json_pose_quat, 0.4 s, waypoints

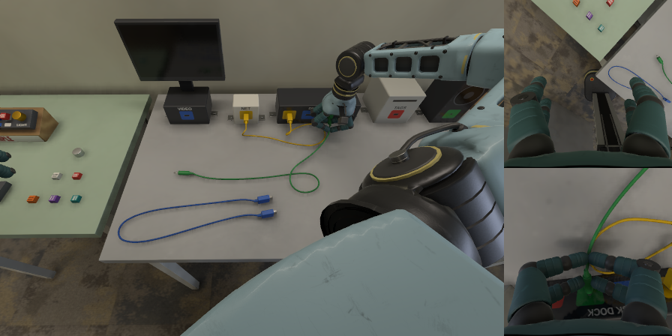R 337 -544 26, 3 -2 -100, 73 69 1, 0, tips 19 -6 109, 19 8 109, -19 11 108, -19 -12 108. L 488 174 263, 0 0 -100, 0 -100 0, 112, tips 19 66 131, 19 -66 131, -19 -66 131, -19 66 131. Base. Head -40 55. Camera 107 -47 527, 44 -37 -82, -64 -77 0
{"right": {"position": [0.337, -0.544, 0.026], "rotation": [0.019, 0.395, 0.918, -0.001], "gripper": 0.000, "thumb": [0.019, -0.006, 0.109], "index": [0.019, 0.008, 0.109], "middle": [-0.019, 0.011, 0.108], "ring": [-0.019, -0.012, 0.108]}, "left": {"position": [0.488, 0.174, 0.263], "rotation": [0.000, -1.000, 0.000, 0.001], "gripper": 0.112, "thumb": [0.019, 0.066, 0.131], "index": [0.019, -0.066, 0.131], "middle": [-0.019, -0.066, 0.131], "ring": [-0.019, 0.066, 0.131]}, "base": [0.000, 0.000, 0.000], "head": [-0.698, 0.961]}

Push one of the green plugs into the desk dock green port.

{"right": {"position": [0.340, -0.547, 0.025], "rotation": [0.018, 0.395, 0.918, -0.001], "thumb": [0.019, -0.002, 0.106], "index": [0.019, 0.001, 0.104], "middle": [-0.019, 0.005, 0.104], "ring": [-0.019, -0.005, 0.104]}, "left": {"position": [0.489, 0.173, 0.263]}}
